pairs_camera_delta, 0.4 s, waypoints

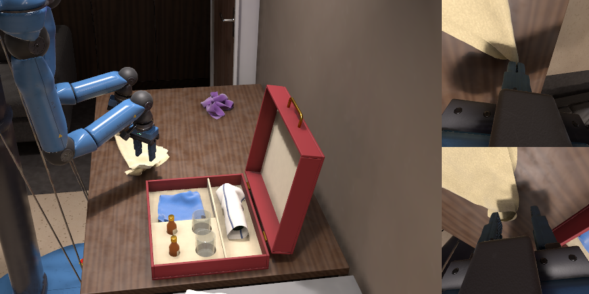R -269 26 1995, -3 79 61, 88 31 -36, 47. L -424 -85 2246, -30 83 47, -95 -24 -19, 1. Base. Camera 1172, 1 -85 -53

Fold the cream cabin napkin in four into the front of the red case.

R: position x=+4 y=+14 z=+17 rotation rx=-2.9 ry=+4.7 rz=+3.7 | L: position x=+0 y=+0 z=+0 grip=-1 | base forward=+0 left=+0 turn_left=+0.0
